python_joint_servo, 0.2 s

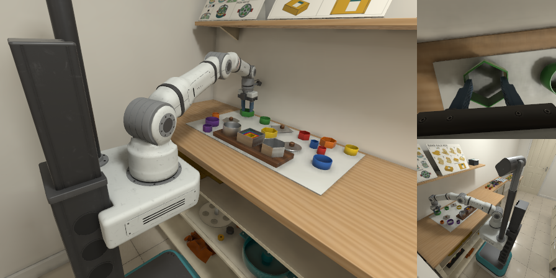R joints -21 68 38 -3 67 22, 795 263 40, 14 0 -99, -1 -100 0, 49. Torso joints 502. Base. Camera -187 -531 433, 59 68 -43, 77 -64 4
arm.servo_j([-0.359, 1.190, 0.655, -0.056, 1.169, 0.391])
arm.gripper.move(0.049)
torso.move(0.502)
base.move(0.000, 0.000, 0.000)

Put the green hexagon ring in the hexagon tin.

arm.servo_j([-0.350, 1.104, 0.735, -0.057, 1.175, 0.400])
arm.gripper.move(0.053)
